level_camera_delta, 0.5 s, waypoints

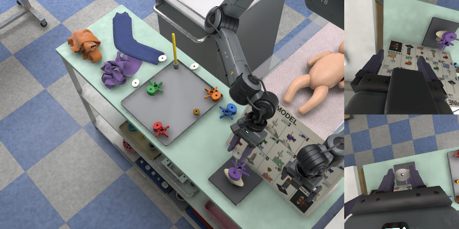R 135 1228 585, -37 87 -33, -67 0 74, 42. L 323 1268 477, 0 100 0, -68 0 73, 94. Base. Camera 1504, -6 85 52, 100 7 0

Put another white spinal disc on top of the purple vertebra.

R500578500500500500490 L500500500 B500500500
